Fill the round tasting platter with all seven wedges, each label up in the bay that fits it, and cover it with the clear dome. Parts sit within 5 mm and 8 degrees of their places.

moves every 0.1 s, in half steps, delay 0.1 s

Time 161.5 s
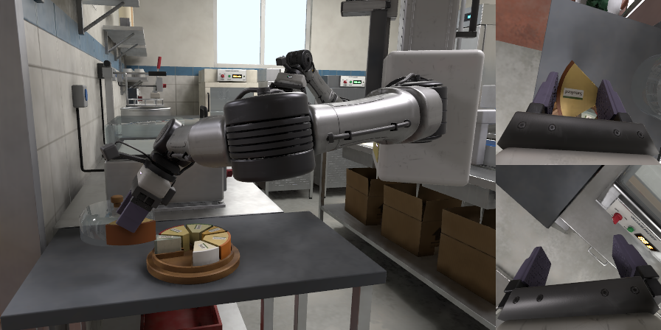C511 R527512568467582453410488543094e594523629 L441562425444582487477500597057e505512362

L568500518501578498500e561488443
L565502519500576500500e556492452
L559508518500568500500
L548508514500556500500
L531508507500536500500
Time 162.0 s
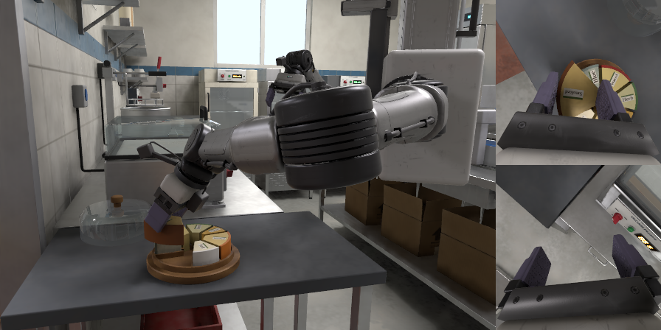C511 R528512568467582453410488543094e594523629 L458563430448582523541500591057e520511349

L513506504500518500500
L504504501
hold
L500500500
hold
L500502500500502500500
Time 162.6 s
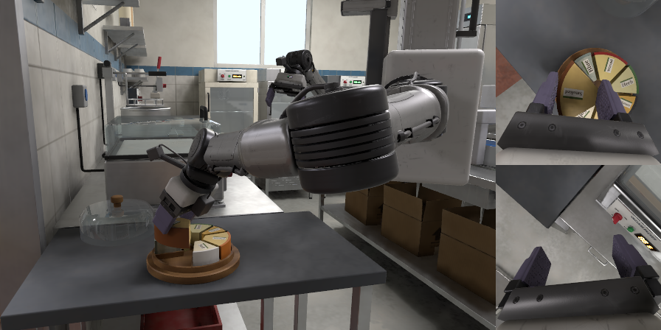C511 R527512568467582454410488543094e594523629 L461564431451582530552500585057e523511347

L502516501
L502528499
L502534501
L500532500
L500532500
